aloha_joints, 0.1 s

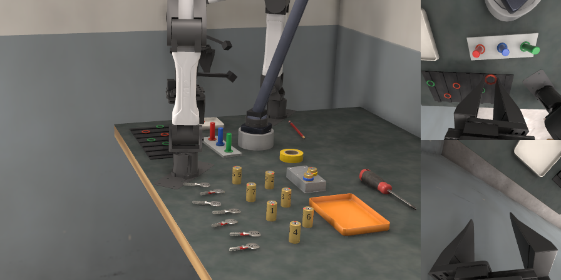R joints 12 -2 104 71 90 14, 301 -236 976, 10 3 -99, 3 100 3, 75. L joints 60 -13 125 68 90 96, 129 90 931, 0 0 -100, -59 81 0, 23. Camera -741 1737 1481, 43 -85 -31, -89 -46 2
[1.051, -0.222, 2.181, 1.181, 1.566, 1.681, 0.30, 0.211, -0.028, 1.823, 1.238, 1.562, 0.244, 1.00]

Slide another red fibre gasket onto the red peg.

[1.154, -0.110, 2.089, 1.161, 1.566, 1.783, 0.17, 0.211, -0.028, 1.823, 1.238, 1.562, 0.244, 1.00]
